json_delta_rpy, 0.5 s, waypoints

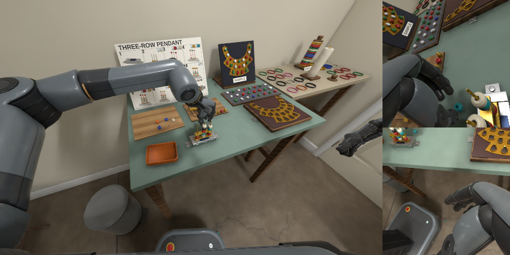R 265 -435 1015, -60 47 -65, 79 25 -56, 96, tips 17 -13 122, 29 106 123, 6 107 125, -18 107 121. L 527 -77 897, 1 0 -100, -72 69 0, 23, tips 16 -27 123, 25 -67 125, 6 -67 124, -13 -40 67. Base. Head -2 46. Camera 131 -3 1268, 69 -3 -72, -4 -100 0

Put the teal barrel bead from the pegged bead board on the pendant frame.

{"right": {"position": {"x": -0.1, "y": -0.1, "z": 0.0}}, "left": {"position": {"x": 1.8, "y": -1.8, "z": -26.0}, "rotation": {"roll": 0.0, "pitch": 0.0, "yaw": 0.1}, "grip": 0.22, "thumb": {"thumb_x": 0.1, "thumb_y": 0.3, "thumb_z": 0.0}, "index": {"index_x": -0.1, "index_y": -0.4, "index_z": 0.0}, "middle": {"middle_x": 0.0, "middle_y": -1.0, "middle_z": 0.0}, "ring": {"ring_x": 0.0, "ring_y": 0.0, "ring_z": -1.0}}}
